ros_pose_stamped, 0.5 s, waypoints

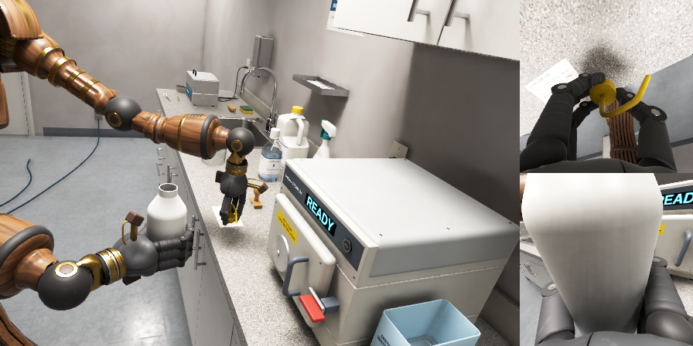R 747 109 185, 24 97 -2, 97 -24 0, 19, tips 0 -23 142, 23 14 144, 0 14 144, -23 13 143. L 706 393 70, -3 -2 -100, 17 -98 1, 32, tips 0 20 144, 23 -11 146, 0 -29 146, -23 -14 146. Camera 1108 -409 626, -34 85 -41, 89 43 14
right_pose: {position: {x: 0.7471, y: 0.1093, z: 0.1846}, orientation: {x: -0.561, y: -0.440, z: -0.553, w: 0.432}}
right_gripper: {position: 0.0193}
right_thumb: {thumb_x: 0.0000, thumb_y: -0.0232, thumb_z: 0.1419}
right_index: {index_x: 0.0230, index_y: 0.0139, index_z: 0.1437}
right_middle: {middle_x: 0.0000, middle_y: 0.0139, middle_z: 0.1436}
right_ring: {ring_x: -0.0230, ring_y: 0.0134, ring_z: 0.1434}
left_pose: {position: {x: 0.7063, y: 0.3928, z: 0.0705}, orientation: {x: 0.996, y: 0.087, z: -0.015, w: 0.008}}
left_gripper: {position: 0.0320}
left_thumb: {thumb_x: 0.0000, thumb_y: 0.0205, thumb_z: 0.1443}
left_index: {index_x: 0.0230, index_y: -0.0110, index_z: 0.1461}
left_middle: {middle_x: 0.0000, middle_y: -0.0292, middle_z: 0.1463}
left_ring: {ring_x: -0.0230, ring_y: -0.0138, ring_z: 0.1461}

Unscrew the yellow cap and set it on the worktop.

right_pose: {position: {x: 0.7475, y: 0.1083, z: 0.1846}, orientation: {x: -0.562, y: -0.440, z: -0.552, w: 0.431}}
right_gripper: {position: 0.0047}
right_thumb: {thumb_x: 0.0000, thumb_y: 0.0007, thumb_z: 0.1324}
right_index: {index_x: 0.0230, index_y: 0.0039, index_z: 0.1407}
right_middle: {middle_x: 0.0000, middle_y: 0.0049, middle_z: 0.1408}
right_ring: {ring_x: -0.0230, ring_y: 0.0054, ring_z: 0.1424}
left_pose: {position: {x: 0.7103, y: 0.4088, z: 0.0204}, orientation: {x: 0.999, y: 0.032, z: 0.003, w: -0.002}}
left_gripper: {position: 0.0174}
left_thumb: {thumb_x: 0.0000, thumb_y: -0.0069, thumb_z: 0.1313}
left_index: {index_x: 0.0230, index_y: -0.0021, index_z: 0.1427}
left_middle: {middle_x: 0.0000, middle_y: -0.0062, middle_z: 0.1383}
left_ring: {ring_x: -0.0230, ring_y: 0.0036, ring_z: 0.1382}
